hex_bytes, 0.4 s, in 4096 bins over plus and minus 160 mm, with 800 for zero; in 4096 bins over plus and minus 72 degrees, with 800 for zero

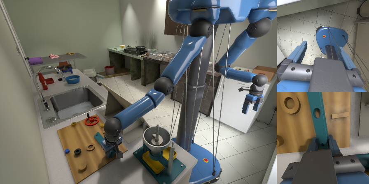R -157 609 476, -18 96 20, 74 0 67, 36. L 777 557 760, 3 100 -10, -95 0 -30, 94. Base. Camera 634, -1 46 89, 100 2 0

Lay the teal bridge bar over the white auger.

8047F27E98007FA8026E1800800800800800800000800801800
